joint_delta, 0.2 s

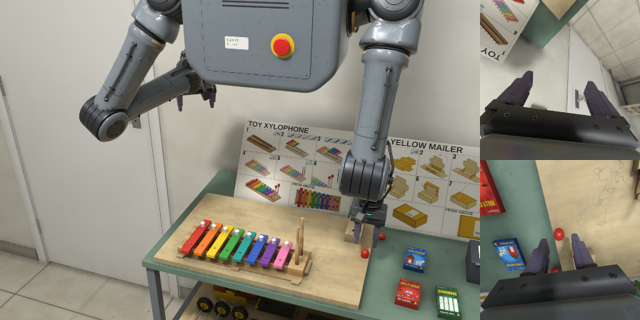R joints -28 -2 -1 93 6 -66 -5, 224 -229 78, -1 1 -100, 0 100 1, 42. L joints -26 30 -6 138 32 -90 26, 348 365 394, 39 27 -88, -57 82 0, 94. Torso joints 736. Base. Camera -971 -314 944, 83 33 -46, 36 -93 -3

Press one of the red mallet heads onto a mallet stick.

R505500502488498508500500 L500499500500500500499500 B500500500
